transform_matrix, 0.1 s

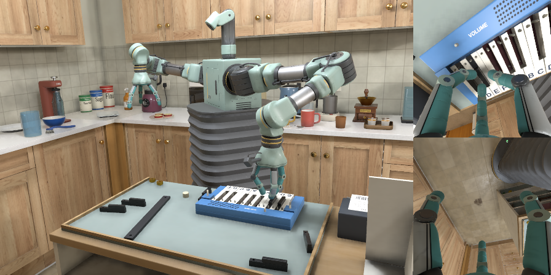R 374 -252 277, 0 0 -100, 0 100 0, 142, tips 0 -82 147, 71 41 147, -71 41 147. L 124 564 78, 1 -4 -100, 70 -71 4, 24, tips 0 21 146, 17 -10 146, -17 -10 147. Base. Camera 618 1488 505, -30 -93 -23, -95 32 -4
right matrix: -1.000 0.000 -0.002 0.374 0.000 1.000 0.001 -0.252 0.002 0.001 -1.000 0.277; gripper: 0.142; thumb: 0.000 -0.082 0.147; index: 0.071 0.041 0.147; middle: -0.071 0.041 0.147
left matrix: 0.710 0.704 0.014 0.124 0.704 -0.709 -0.042 0.564 -0.019 0.040 -0.999 0.078; gripper: 0.024; thumb: 0.000 0.021 0.146; index: 0.017 -0.010 0.146; middle: -0.017 -0.010 0.147
base: 0.000 0.000 0.000

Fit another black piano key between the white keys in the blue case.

left matrix: 0.811 0.584 0.012 0.183 0.584 -0.811 -0.037 0.530 -0.012 0.037 -0.999 0.093; gripper: 0.025; index: 0.018 -0.010 0.147; middle: -0.018 -0.011 0.147
